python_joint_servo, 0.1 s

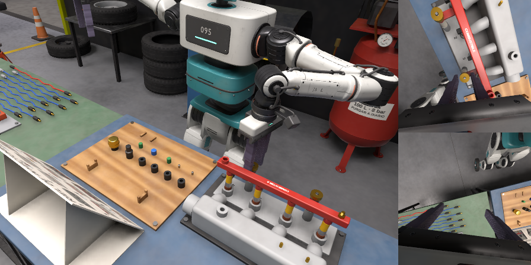R joints 165 75 -136 98 -70 114 -145, 350 -460 308, 0 0 -100, 26 97 0, 128. L joints 68 82 -61 122 91 -97 -57, 352 375 116, 0 0 -100, 99 -10 0, 38. Torso joints 394. Base. Camera 897 636 651, -61 -53 -60, -67 74 4
right.servo_j([2.871, 1.307, -2.374, 1.712, -1.217, 1.995, -2.524])
right.gripper.move(0.128)
left.servo_j([1.183, 1.437, -1.065, 2.126, 1.593, -1.699, -0.993])
left.gripper.move(0.038)
torso.move(0.394)
base.move(0.000, 0.000, 0.000)

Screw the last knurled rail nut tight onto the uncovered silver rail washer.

left.servo_j([1.194, 1.438, -1.078, 2.127, 1.593, -1.696, -0.548])
